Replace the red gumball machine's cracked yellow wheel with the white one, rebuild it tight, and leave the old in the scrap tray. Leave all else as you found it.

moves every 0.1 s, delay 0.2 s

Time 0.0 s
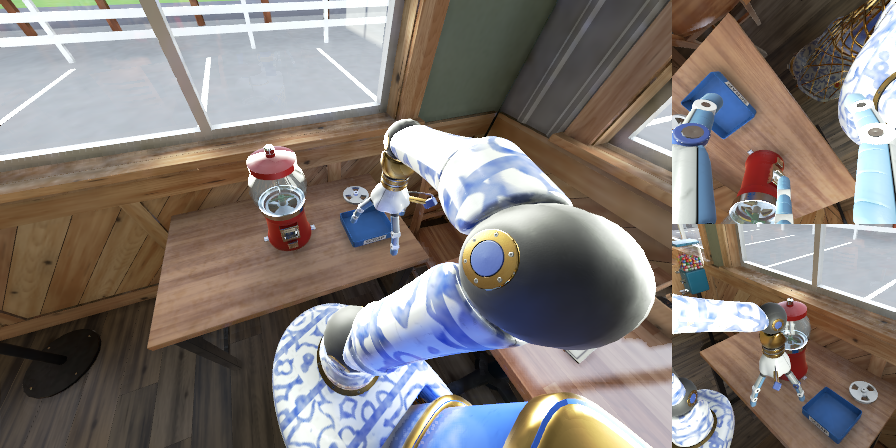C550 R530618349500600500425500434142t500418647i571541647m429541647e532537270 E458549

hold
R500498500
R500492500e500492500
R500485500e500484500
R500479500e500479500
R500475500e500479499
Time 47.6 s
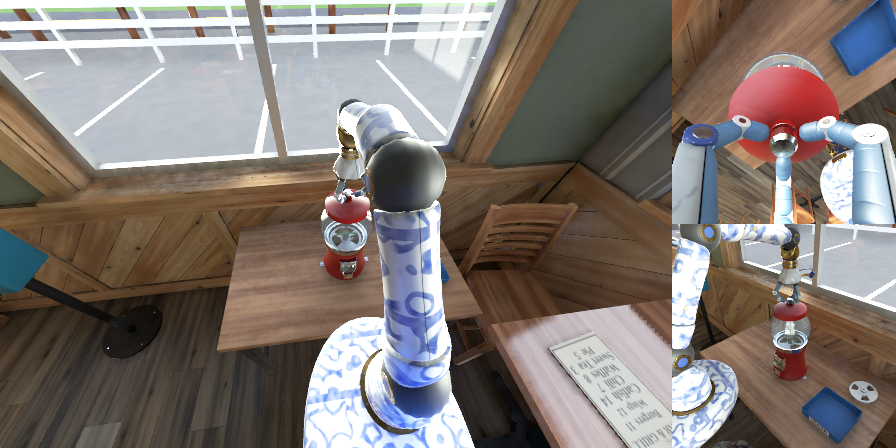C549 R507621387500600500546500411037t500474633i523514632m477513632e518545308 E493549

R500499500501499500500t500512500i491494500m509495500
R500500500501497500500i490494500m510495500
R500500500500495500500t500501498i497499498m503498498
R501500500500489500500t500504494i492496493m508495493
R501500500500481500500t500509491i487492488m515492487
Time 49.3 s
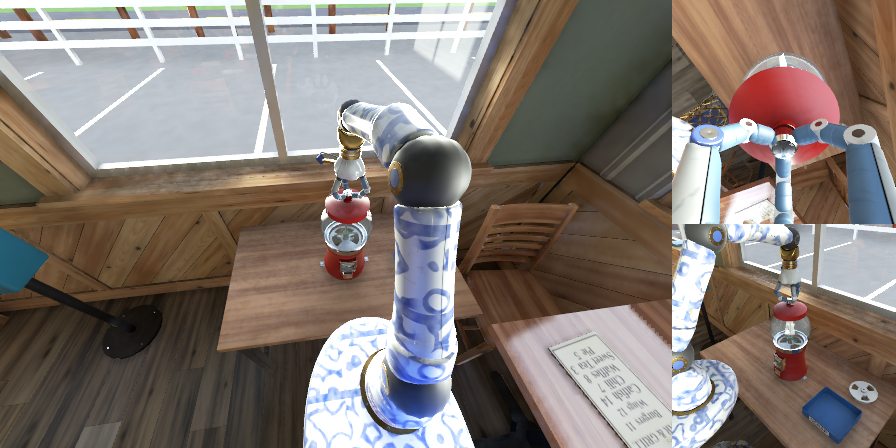C549 R507621387500600500569500572024t500480631i517509631m482510631e526545310 E493549

R501497501501448500500
R501497501501448500500
R501497501500449500500
R501497501500448500500
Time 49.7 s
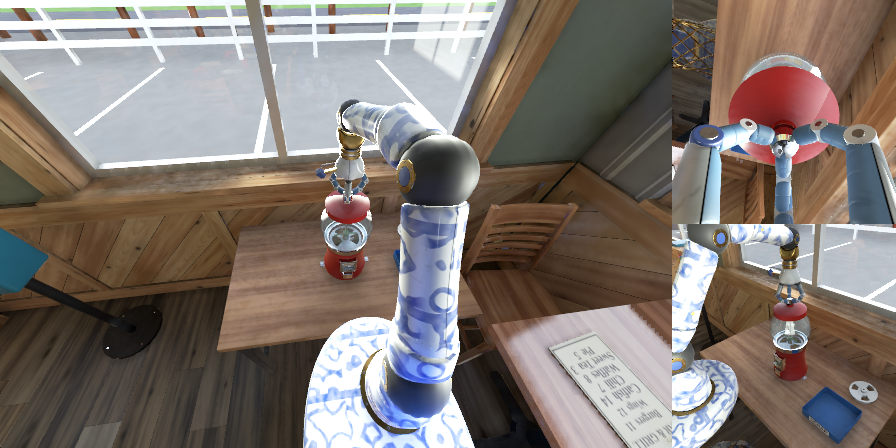C549 R507621387500600500498500600024t500480631i517509631m482510631e529545310 E493549

R500497501501448501500
R500499500501448501500e512502503
R500500500500447500500
R500500500500448500500
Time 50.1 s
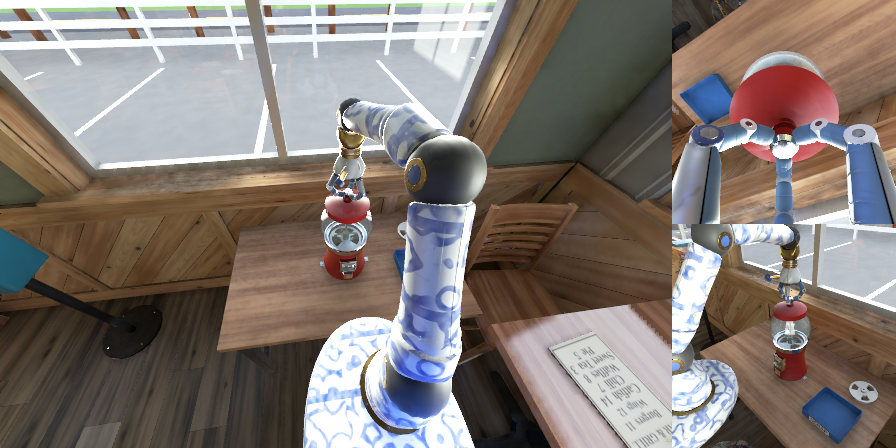C549 R507621388500600500429500570023t500480631i517509631m482510631e532545311 E493549

R500500500501448500500
R500499500501448500500
R500499500500449500500
R500500500500448500500
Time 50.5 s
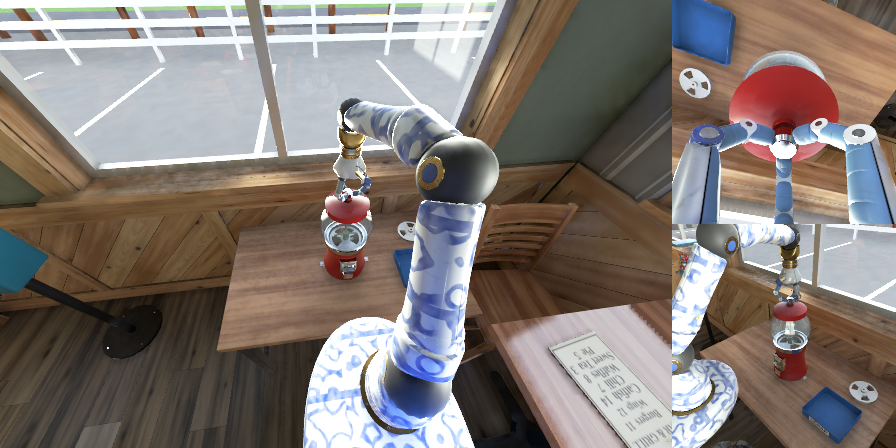C549 R507621388500600500400500497023t500480631i517509631m482510631e537547312 E493549

R500500500501448500500
R500499499501448500500
R500499499500448500500
R500499500500452500500
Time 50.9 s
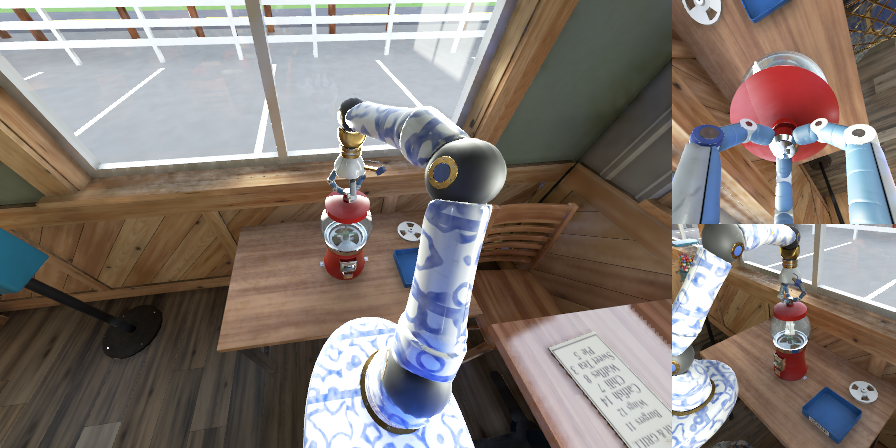C549 R507621388500600500431500428023t500480631i517509631m482510631e540548314 E493549

R500498500500471500500
R500496500500489500500
Rt500508495i489494492m512492492
Rt500506497i492496494m509493494
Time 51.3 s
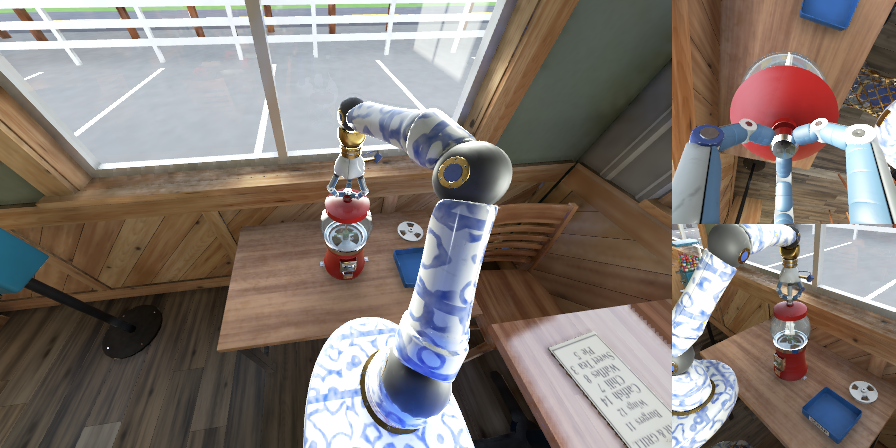C549 R507620387500600500488500401023t500480631i517509631m482510631e544550315 E493549

hold
hold
R500491500500501500500i492496495m509494494e502499499
R499482499e501498498
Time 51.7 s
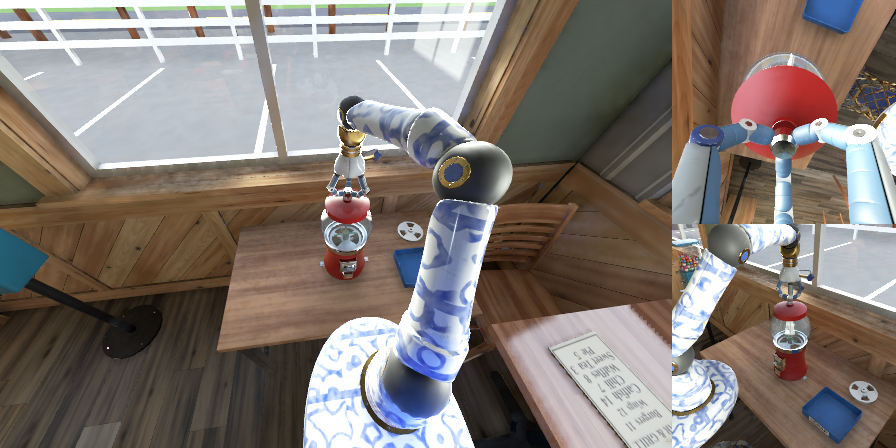C549 R507620388500600500491500400024t500480631i517509631m482510631e544550316 E493549

R495479495500501500500
R489480491500502500500t500507496i490495494m511493493
R482489486t500509495i489494493m512492491
R475501481500501500500t500510494i487493491m514491490
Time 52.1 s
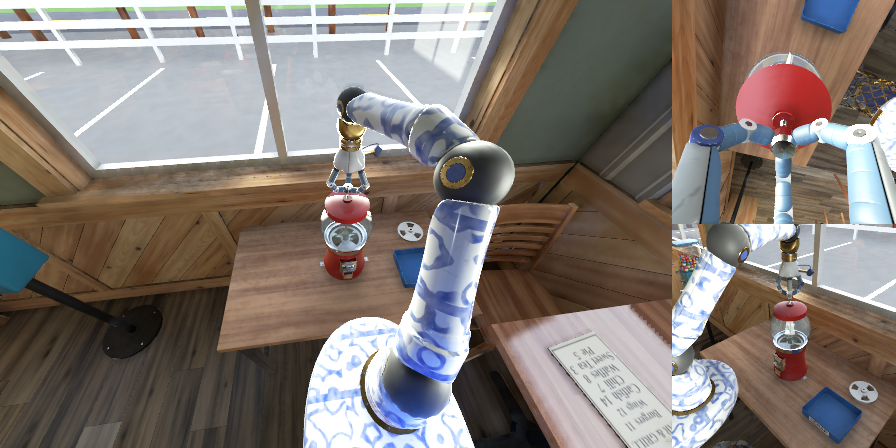C549 R506614387500600500489500401024t500480631i517509631m482510631e543549314 E493549

R469514476500502500500
R465523472500504500500
R464529471500506500500
R465531472499507500500
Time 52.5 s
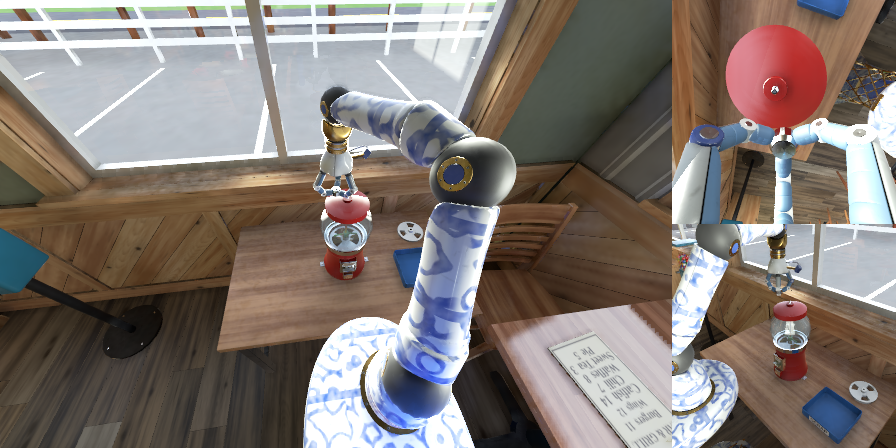C549 R496614379500600500487500401024t500480631i517509631m482510631e540546311 E493549

R466534474499509501500
R468536475500510501500
R470537475500511500500
R471538476500512500500
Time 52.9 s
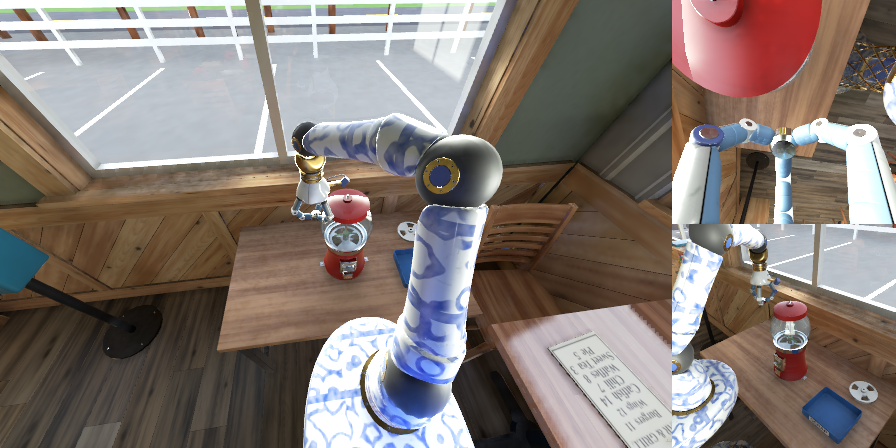C549 R480628367500600500476500403024t500480631i517509631m482510631e534545310 E493549

R471539478500513501500
R472541478500514501500
R474541479500514500500
R476543480500514500500
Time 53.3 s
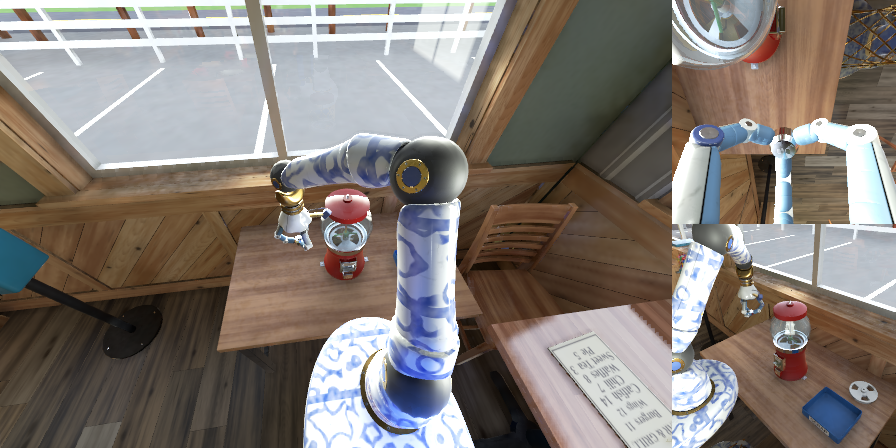C549 R469643358501600500461501408024t500480631i517509631m482510631e526547313 E493549

R477545481500515501500
R479546483500515501500
R482548486500516500500
R485550488500516500500
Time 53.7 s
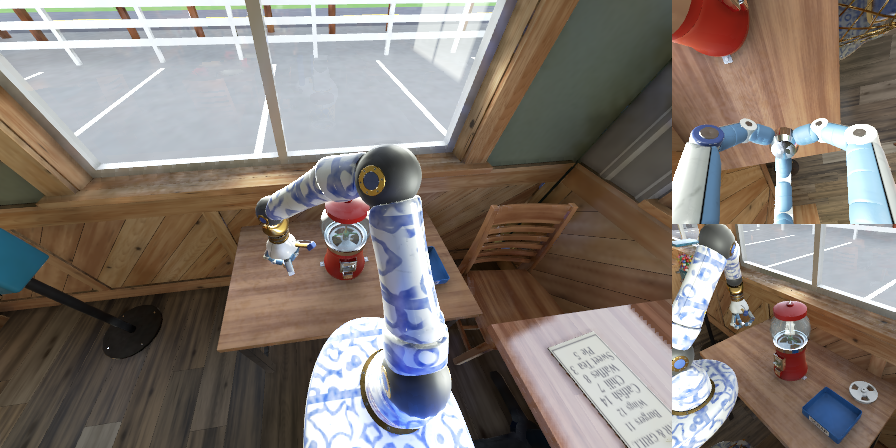C549 R456665348500600500440500420024t500480631i517509631m482510631e514553319 E493549

R488551490500515500500
R490552492501515501500
R492552494501514501500
R495552496500513500500
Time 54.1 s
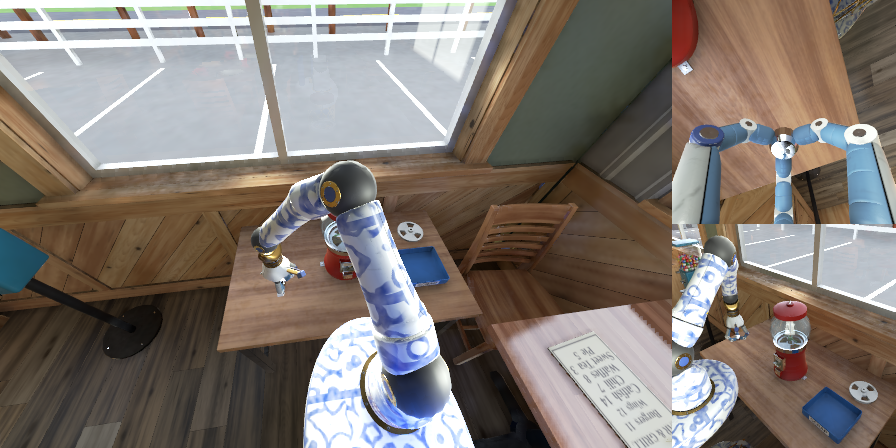C549 R449687343501600500423500436024t500480631i517509631m482510631e500564324 E493549

R497547498500511500500
R499540499501508500500
R500528500
R500518500
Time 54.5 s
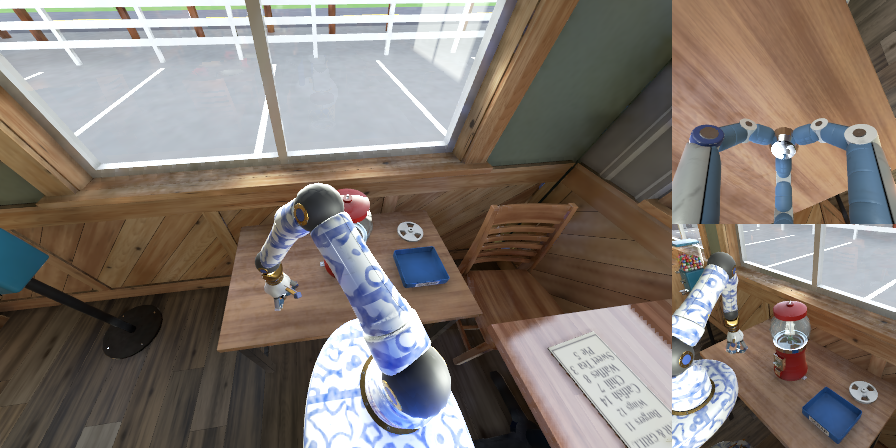C549 R446710341501600500412500452024t500480631i517509631m482510631e487578327 E493549

R501508500500500501500
Rt500508495i489495494m511491491
Rt500506496i493496496m508493493
hold
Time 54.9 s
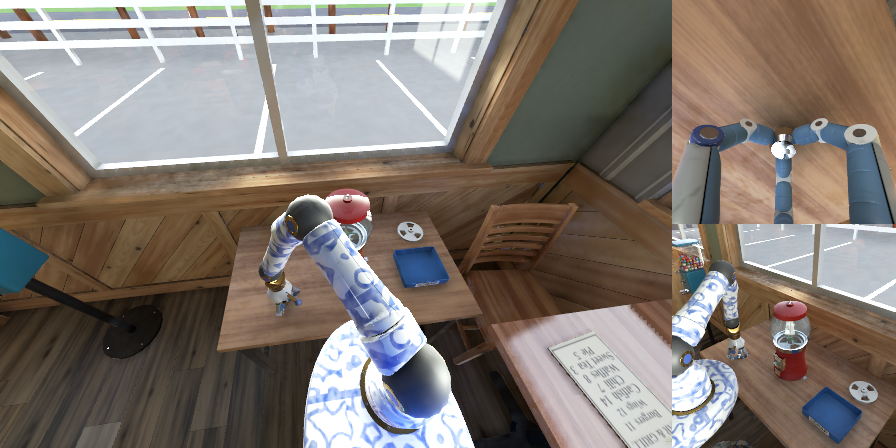C549 R446719341500600500411500455024t500480631i517509631m482510631e483585328 E493549

Rm509493494
R500501500
R500503500
R500504500
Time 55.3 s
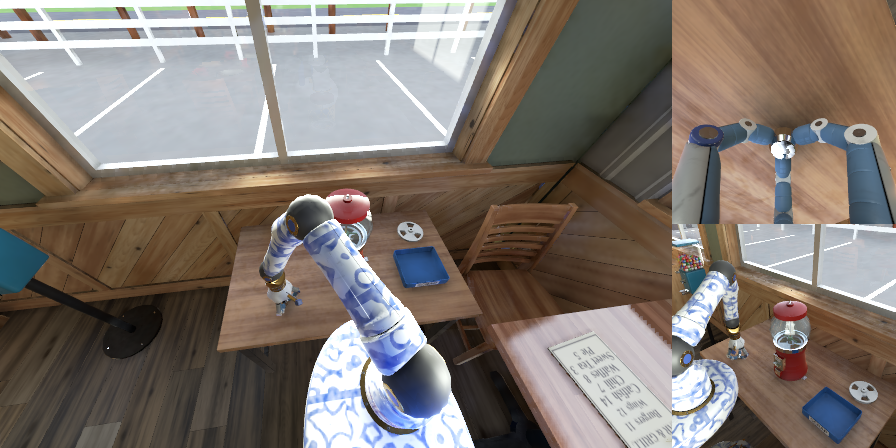C549 R446719341500600500411500455024t500480631i517509631m482509631e483585328 E493549

R500504500
R500503500
R500503500
R500504500t500508496i491495495m510492493
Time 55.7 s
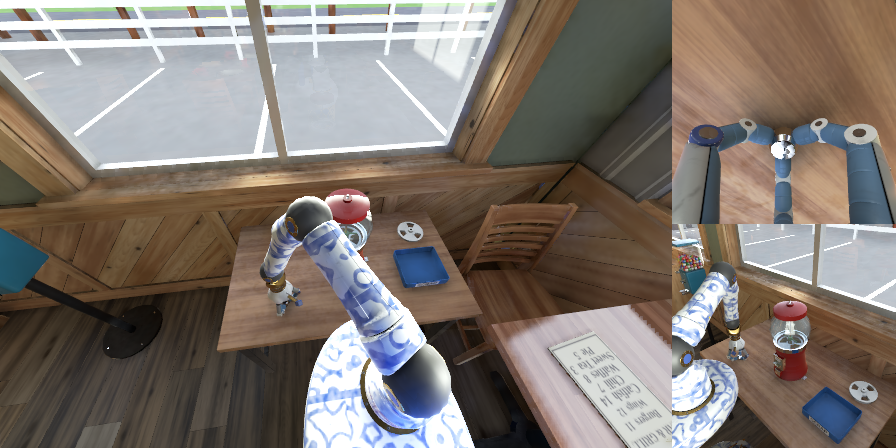C549 R446721341500600500411500455024t500480631i517509631m482509631e483586328 E493549

R500499500t500509495i489494493m513491491
R500499500t500510495i488493492m514491490
Rt500510494
hold
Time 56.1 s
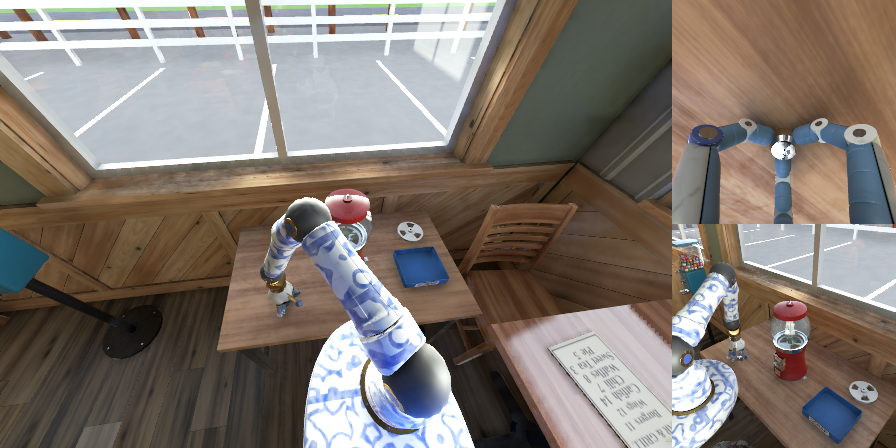C549 R446721341500600500411500455024t500480631i517509631m482509631e482587328 E493549

Rm513491490
hold
Rt500509495i489494493m512492491
Rt500504498i495497498m506496497
R500499500499500499500t500499500i500500501m500500501
Ri501500500m499500500
R500499500t500498500i501501500m498501500
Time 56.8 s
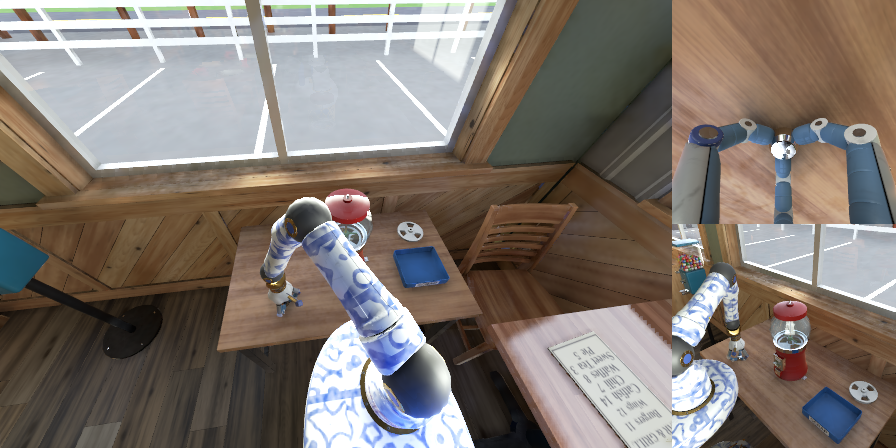C549 R446721341500600500411500455024t500480631i517509631m482509631e482587328 E493549

Rt500498500i502501499m498501499
R501499500t500496499i503502499m497502499
R501494500t500492500i508505500m493505500
R500487500t500493501i506505501m494505501
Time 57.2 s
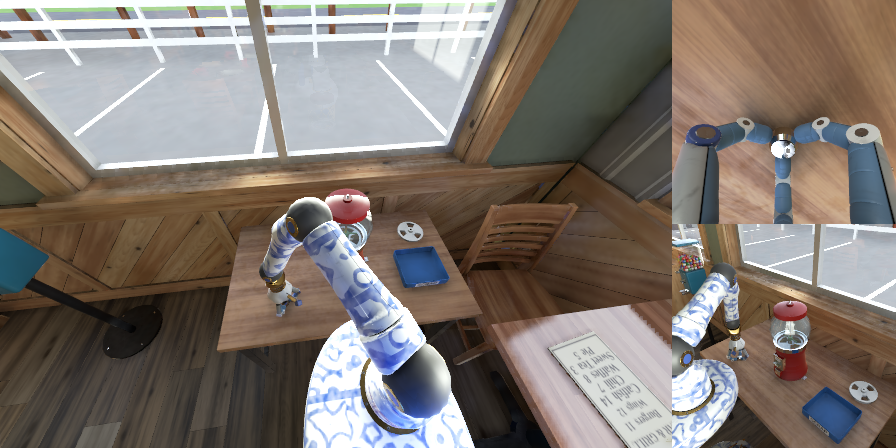C549 R446721341501600499411500455028t500478632i519510632m480510631e483587329 E493549

R500474501500503500500
R501461501500507500500i502502501m498502501
R502451501500510500500
R502448502500512500500
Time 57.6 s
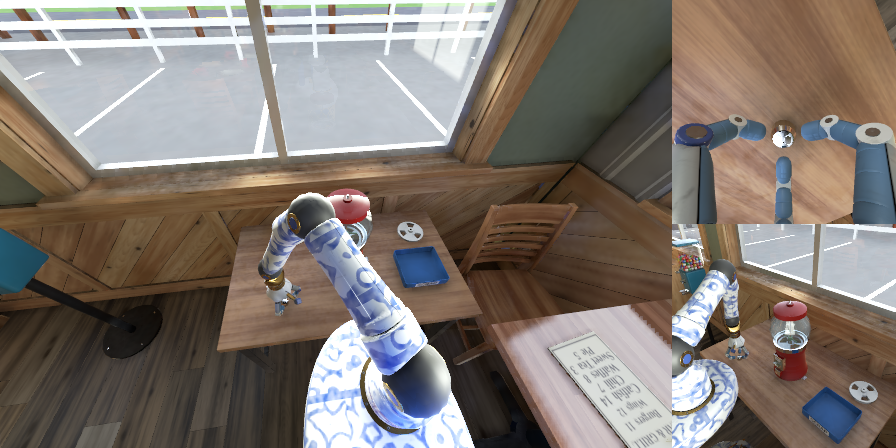C549 R446715341501600500410500457043t500470632i526514632m474515631e485582328 E493549

R503448503500515500500
R505448505499517499500
R506450506499518499500
R507452507500518499500
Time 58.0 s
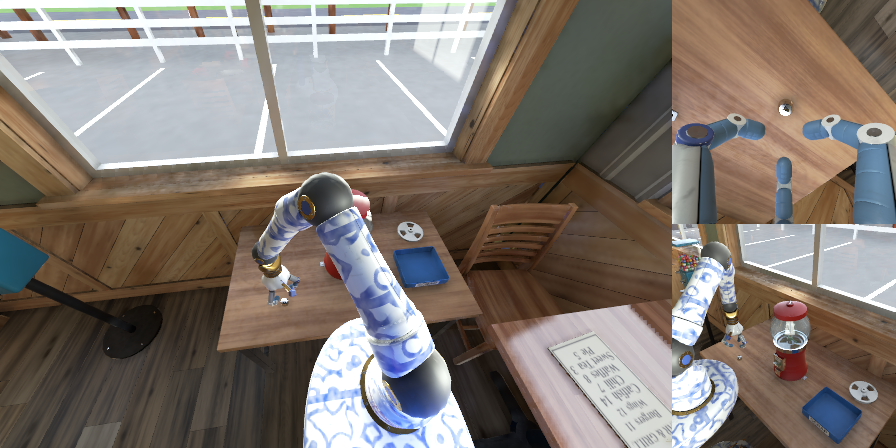C549 R447693342500600500403500474045t500469632i527515632m473516632e493566322 E493549

R508456507500518500500
R510461508499519500500
R511464509499519499500
R512466510500518499500
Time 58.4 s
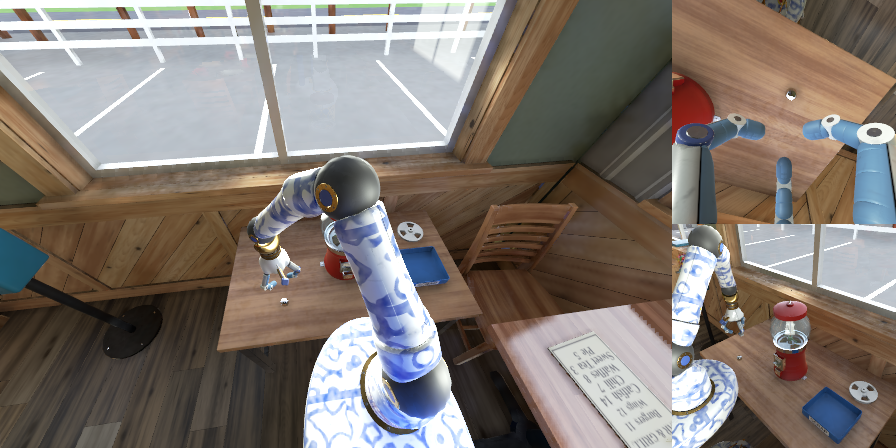C549 R450672344500600500400500501045t500469632i527515632m473516632e502554314 E493549

R513468511500518500500
R514471512499518500500
R515475513499518499500
R516476513500519499500
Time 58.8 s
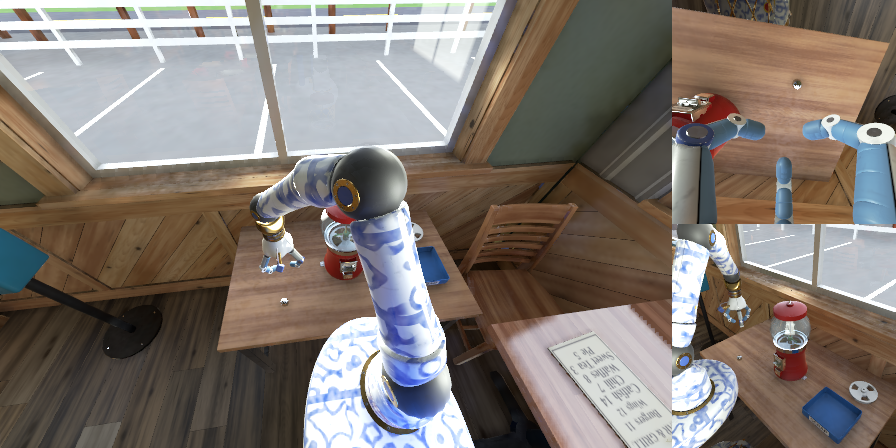C549 R456656349500600500404500529045t500469632i527515632m473516632e508547308 E493549

R517477513500518500500
R518478514500518500500
R518479515500518499500
R517479514500518499500
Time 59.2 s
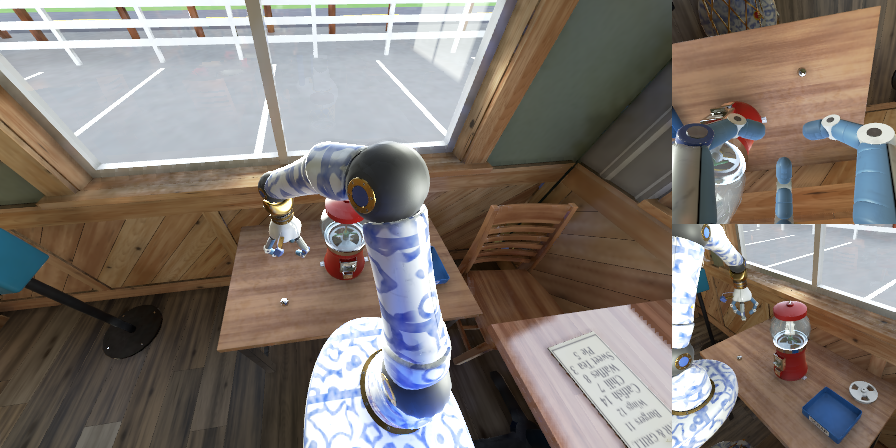C549 R463646354500600500416500555045t500469632i527515632m473516632e512543304 E493549

R517479514500519500500
R518479514500519500500
R518478514500518499500
R518478514500518499500
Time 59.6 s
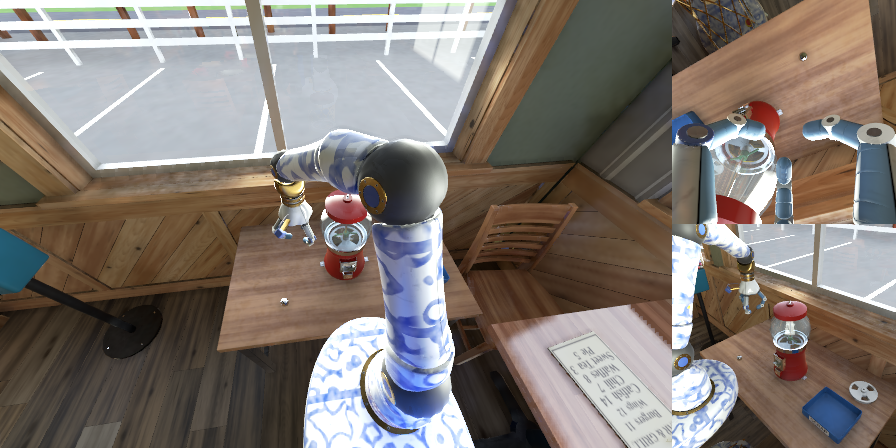C549 R470636360500600499435500576045t500469632i527515632m473516632e515541301 E493549

R518478515500518500500
R519478515500518500500
R519478515500518500500
R519477515500519499500
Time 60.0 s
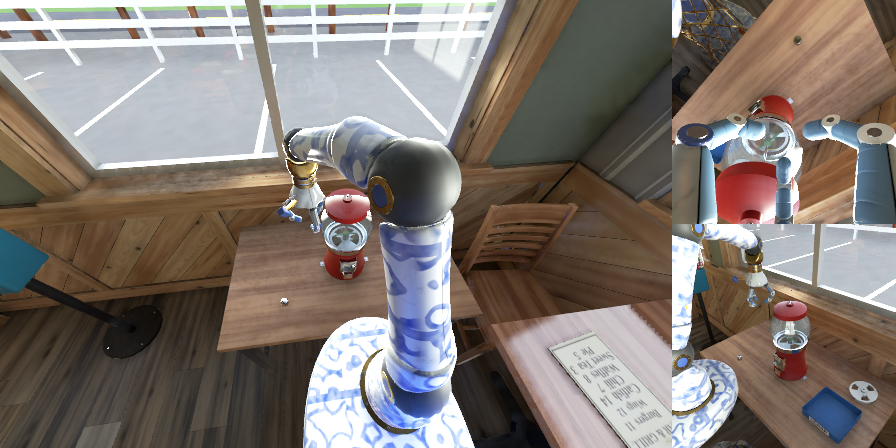C549 R479626366500600500459500591045t500469632i527515632m473516632e518540299 E493549

R520476515500518499500
R520476516500518500500
R521475517500518500500
R522475518500518499500
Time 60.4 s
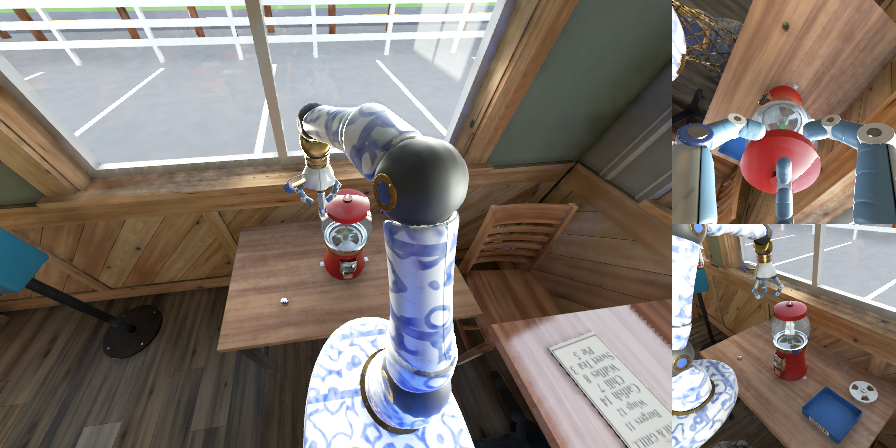C549 R487616373500600500486501599045t500469632i527515632m473516632e519540300 E493549

R524478519500518499500
R525482519500518500500
R523491518500515500500
R519502515500512500500
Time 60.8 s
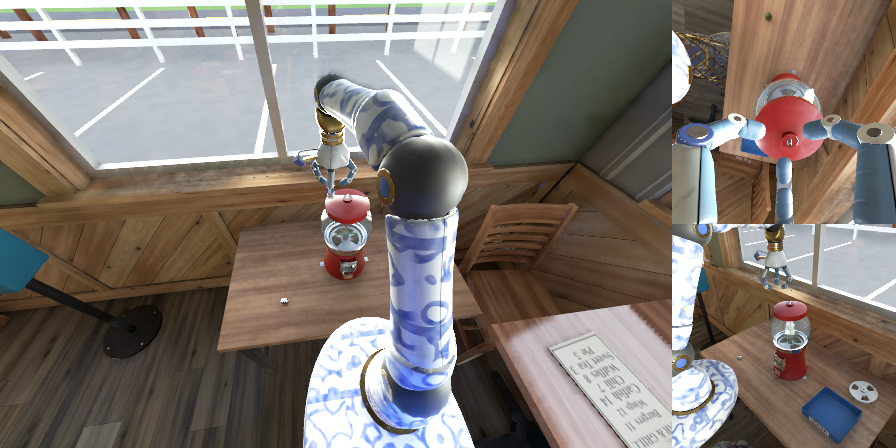C549 R497606380500600499513500599045t500469632i527515632m473516632e521542303 E493549

R514516511500511499500
R510529508501510499500
R506535504501507500500
R502535501
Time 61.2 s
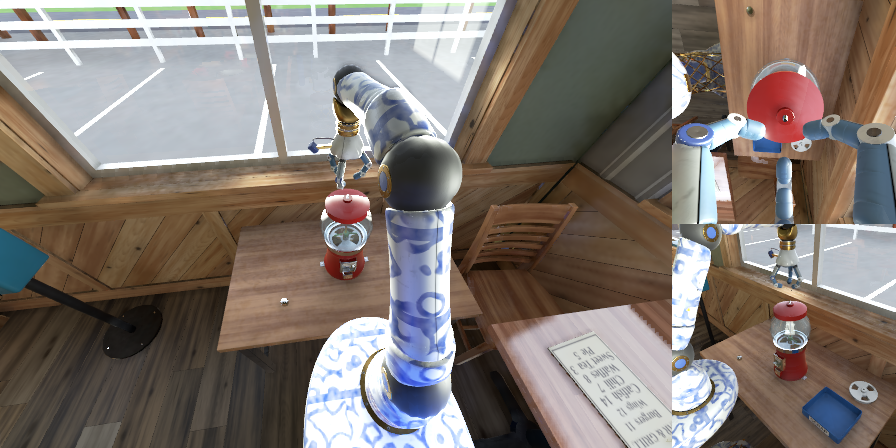C549 R505606387500600499534501594045t500469632i527515632m473516632e522544308 E493549

R500528499500501500500
R500519499
R500510500
hold
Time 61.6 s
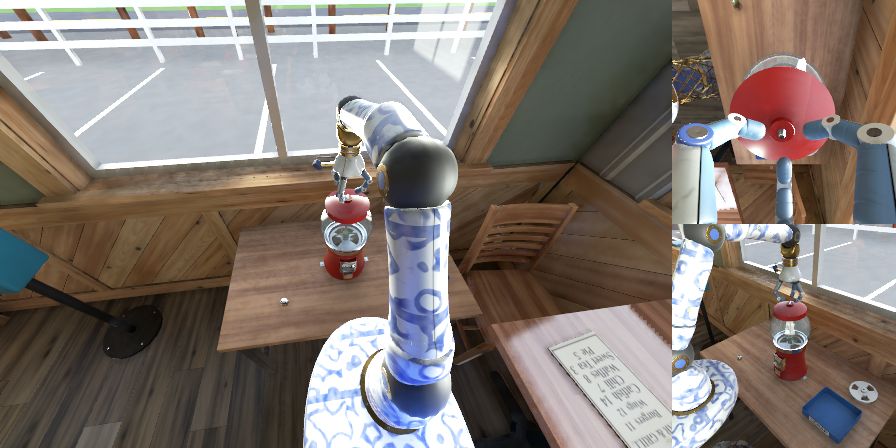C549 R507621388500600499540500592045t500469632i527515632m473516632e522545310 E493549

hold
R500500499
R500501499
R500503500
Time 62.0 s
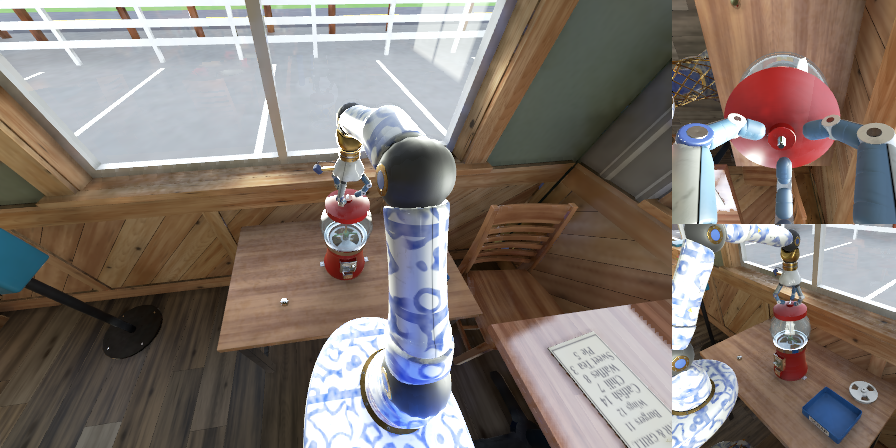C549 R507623388500600499540500592045t500469632i527515632m473516632e522545310 E493549

R501505500
R501505500501500501500
R500504499
R500504499500500500500
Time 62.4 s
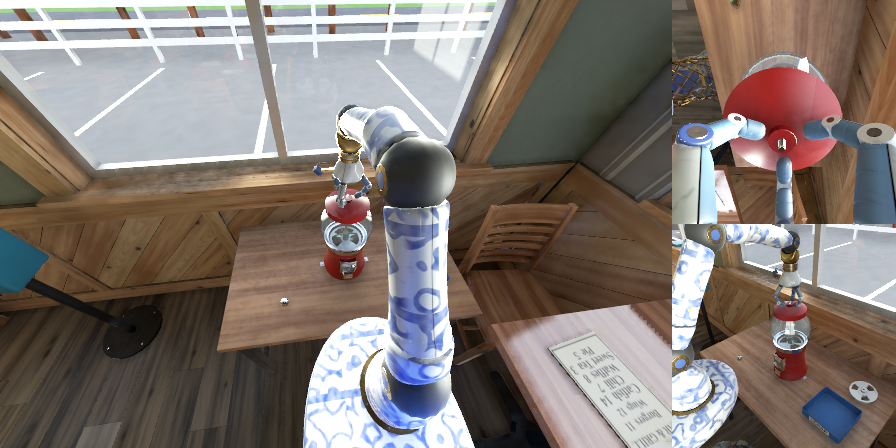C549 R507625388500600500540500592045t500469632i527515632m473516632e522545310 E493549

R500505500
R501505500
R500500500
Rt500499501m499500502
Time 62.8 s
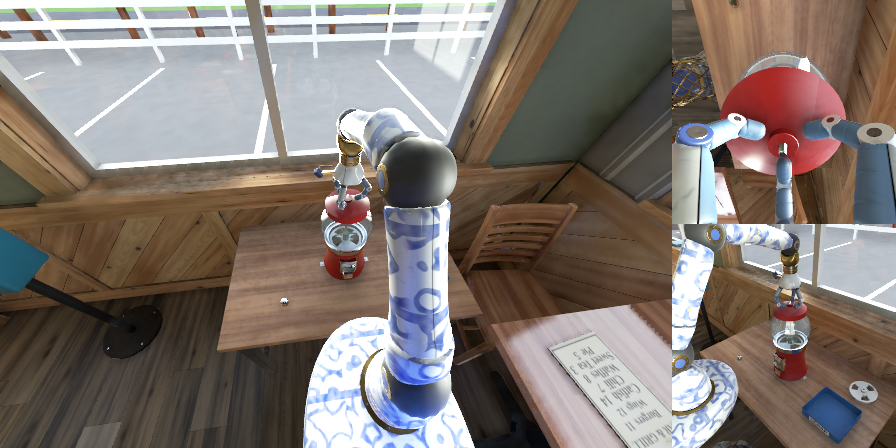C549 R507626388500600500540500592045t500469632i527515632m473515632e522545310 E493549

hold
hold
hold
hold
Rt500503500i496498500m503498501
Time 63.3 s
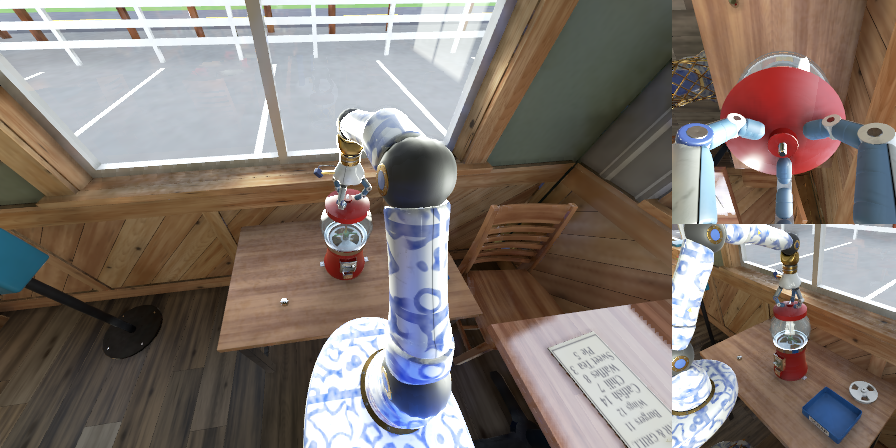C549 R507626388500600500540500592046t500469633i527515632m474516632e522545310 E493549

Rt500509500i492495500m508495500
Rt500510500i490494500m510494500
Rt500512500i490494500m510494500
Rt500507500i496498500
R500501500t500500498i498499497m503498497
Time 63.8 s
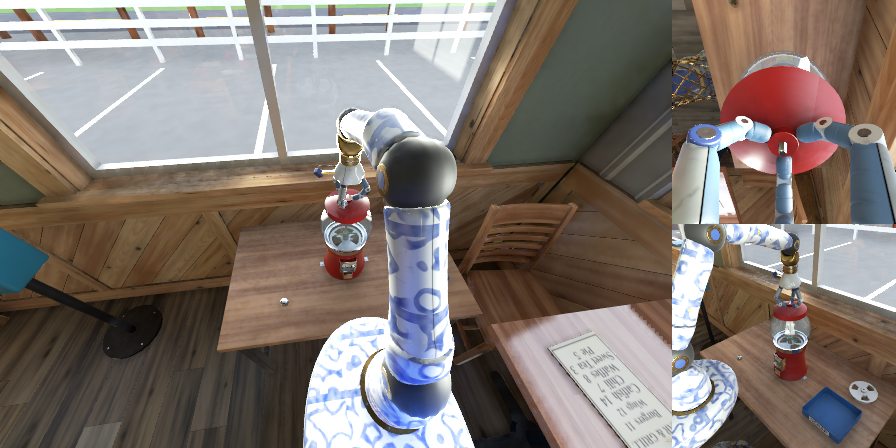C549 R507626388500600500540500592029t500477632i519511632m480511632e522545310 E493549

Rt500503495i492495493m508494493
Rt500507494i487493490m512492490
Ri488494492m511493492
Rt500507496i489494493
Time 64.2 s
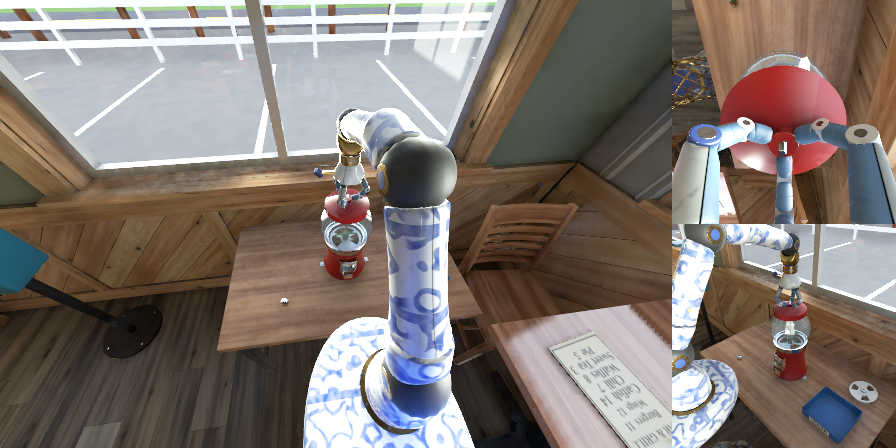C549 R507626388500600500540500592026t500478631i518510631m482511631e522545310 E493549

Rt500506496i490495494m510494494
Rt500504498i494496496m507496496
hold
R500497500
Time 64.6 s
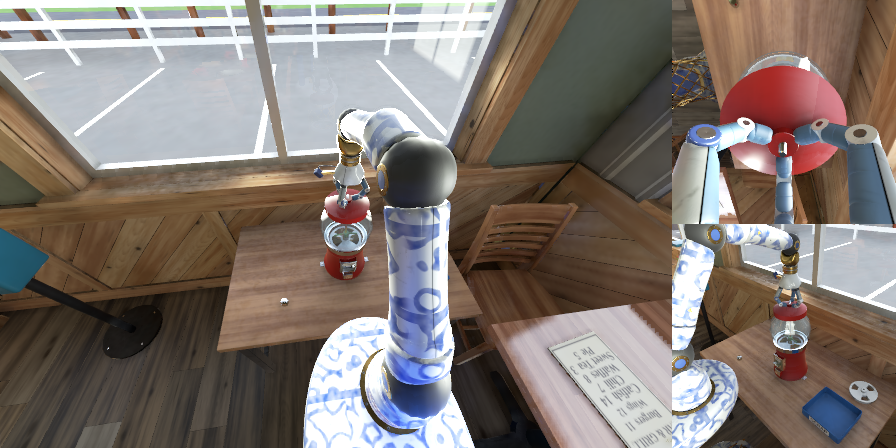C549 R507626388500600500540500592026t500478631i517510631m482510631e522545310 E493549

R500490500
R500482500
R500474500
R500471500t500505497i492496495m508495495
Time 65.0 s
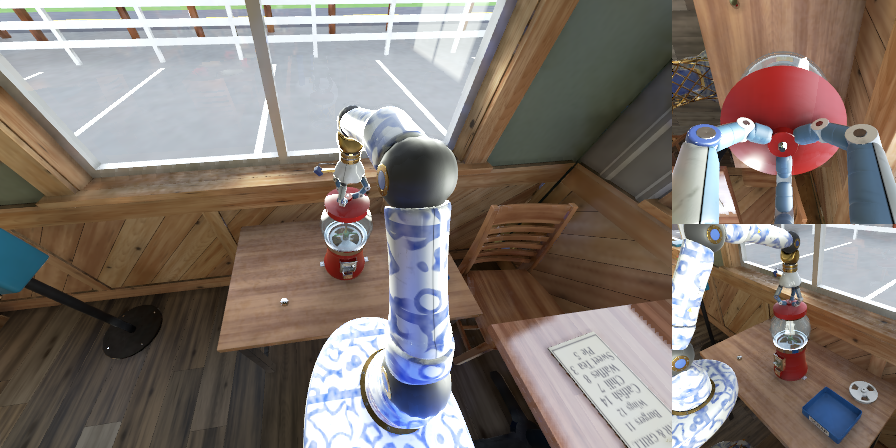C549 R507624388500600500540500592026t500478631i518509631m482510631e522545310 E493549

R500470500t500506496i491495494m509494494
R499469500t500508495i489494493m510493493
R498465499
R495465496500499500500
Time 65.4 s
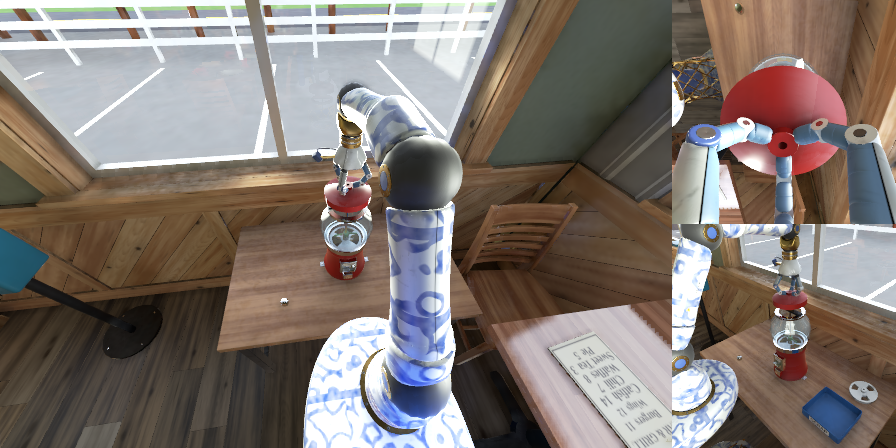C549 R507611388500600500540500592026t500478631i518509631m482510631e522544308 E493549

R488472492500497500500
R481482488500495500500
R474495483500493500500
R468507479500491500500
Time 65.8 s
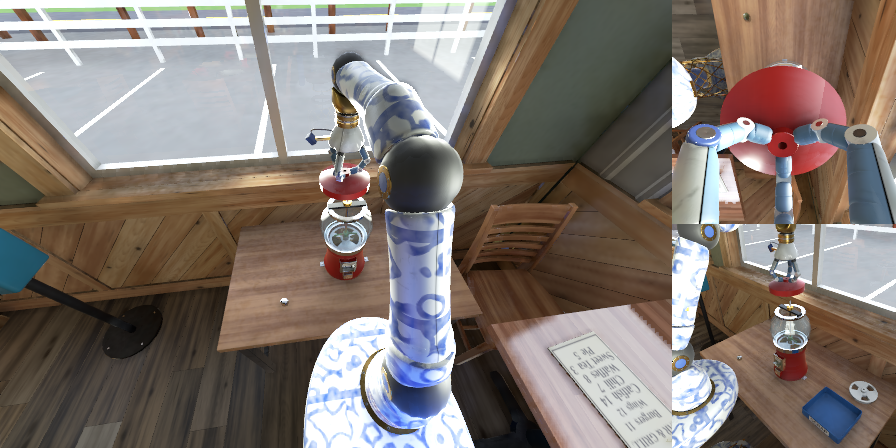C549 R503598385500600500537500593026t500478631i517510631m482510631e521543306 E493549

R464519476499490500500
R464526476499490500500
R464530476500490500500
R464531476500490500500
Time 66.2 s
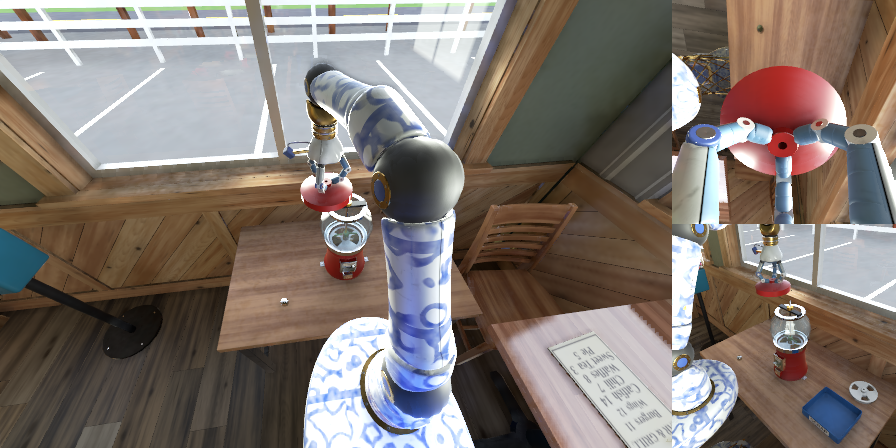C549 R489603376500600500524500597026t500478631i517510631m482510631e519541301 E493549

R464532476500489500500
R465532476500489500500
R465532476500490501500
R466531477500490501500
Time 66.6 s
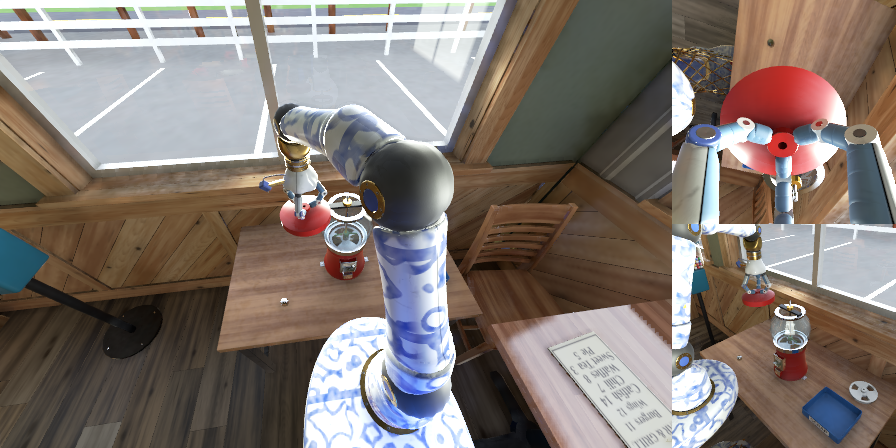C549 R473618366501600500508500600026t500478631i517510631m482510631e515540298 E493549

R465531478500490501500
R465532477500490500500
R466531477500490500500
R465532477499490501500
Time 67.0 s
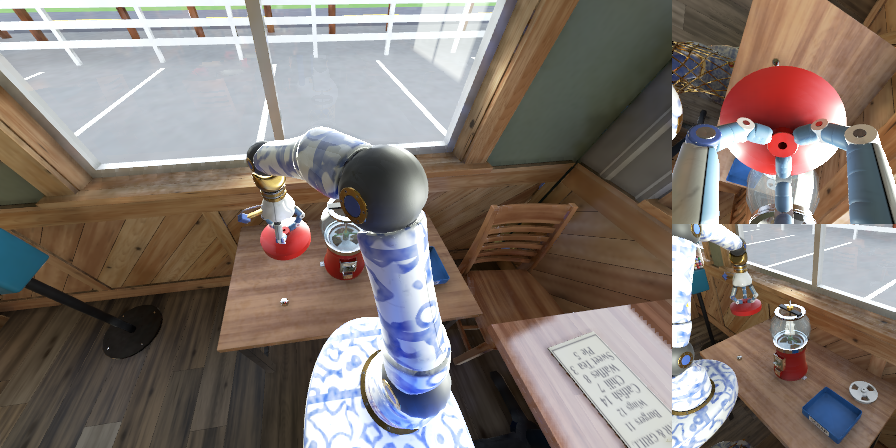C549 R459631357500600500495500600026t500478631i517510631m482510631e509542299 E493549

R466532477499490501500i490493493
R465533476500490501500
R466533477500490501500
R468535478500491500500
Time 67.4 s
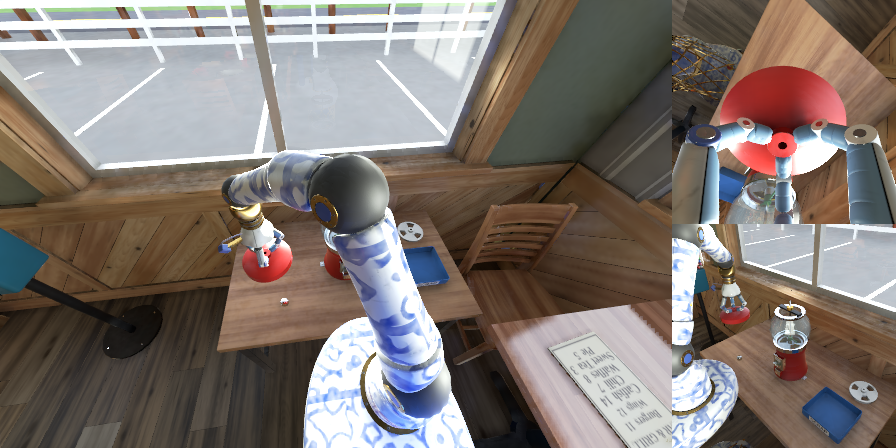C549 R442647346500600500477500597026t500478631i517509631m482510631e500547302 E493549

R470537480500492500500
R472540482500493501500
R476543484500494501500
R479546487500495501500
